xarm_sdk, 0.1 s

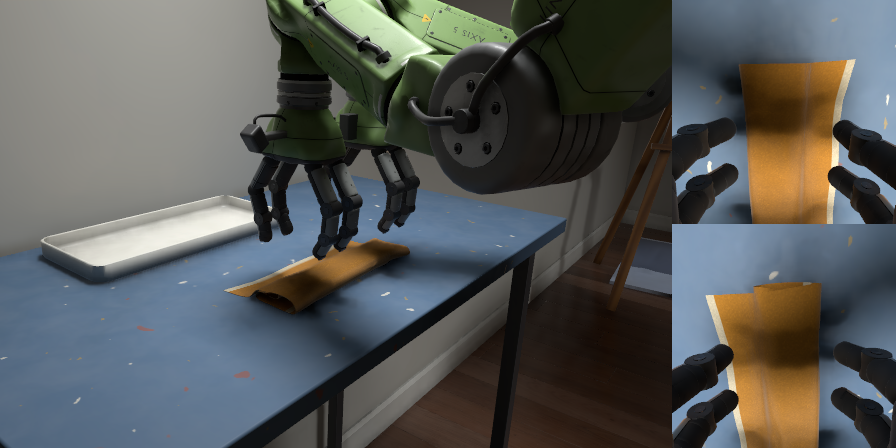R 354 -93 930, -1 0 -100, -98 17 1, 69, tips 19 -42 147, 18 42 147, -18 43 147, -18 -43 147. L 376 32 930, 0 0 -100, 99 -17 0, 67, tips 19 41 147, 18 -41 147, -18 -42 147, -18 41 147. Base. Camera 41 583 1148, 44 -84 -30, -88 -47 3
right.set_servo_cartesian([354.2, -93.4, 929.6, 179.6, 0.0, -100.1])
right.set_gripper_position(464)
right.move_thumb(18.6, -42.4, 146.9)
right.move_index(18.4, 42.5, 146.8)
right.move_middle(-18.4, 42.6, 146.5)
right.move_ring(-18.4, -42.7, 146.9)
left.set_servo_cartesian([375.6, 32.1, 929.7, -179.9, -0.2, 80.2])
left.set_gripper_position(449)
left.move_thumb(18.7, 41.3, 147.1)
left.move_index(18.4, -41.3, 146.7)
left.move_middle(-18.4, -41.7, 146.6)
left.move_ring(-18.4, 41.4, 146.6)
base.move(0.0, 0.0, 0.0)

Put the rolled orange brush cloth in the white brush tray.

right.set_servo_cartesian([352.1, -92.8, 921.1, 179.5, 0.0, -99.6])
right.set_gripper_position(461)
right.move_thumb(18.6, -41.7, 147.0)
right.move_index(18.4, 41.5, 147.0)
right.move_middle(-18.4, 41.9, 146.9)
right.move_ring(-18.4, -41.6, 147.0)
left.set_servo_cartesian([372.7, 33.2, 921.1, -179.9, -0.2, 80.7])
left.set_gripper_position(454)
left.move_thumb(18.7, 41.6, 147.1)
left.move_index(18.4, -41.8, 146.7)
left.move_middle(-18.4, -41.8, 146.5)
left.move_ring(-18.4, 41.7, 146.6)
base.move(-0.1, 0.0, 0.0)
